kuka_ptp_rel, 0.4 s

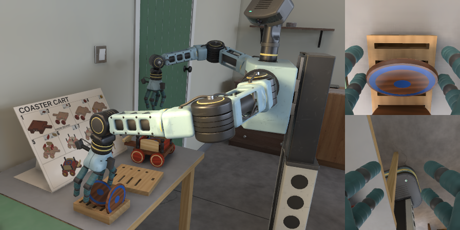R joints 110 35 -120 78 -70 77 -37, 561 -223 159, 1 -1 -100, -30 -95 0, 47, tips 19 -32 131, 19 32 131, -19 31 131, -19 -31 131. L joints 76 75 -88 89 -94 65 -85, 513 438 65, 23 -4 -97, -18 -98 0, 86, tips 19 51 132, 19 -51 131, -19 -52 131, -19 52 131. Torso joints 680. Base. Camera 91 1117 533, 26 -92 -28, -96 -28 5

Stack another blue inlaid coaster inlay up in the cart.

R: PTP_REL {A1 -0.04, A2 -0.03, A3 0.00, A4 -0.08, A5 0.01, A6 0.00, A7 -0.04}
R: GRIP(46.8)
L: PTP_REL {A1 -3.26, A2 3.89, A3 -0.47, A4 4.16, A5 -2.03, A6 -11.24, A7 1.31}
L: SET_middle({middle_x 0.0, middle_y 1.3, middle_z 0.1})
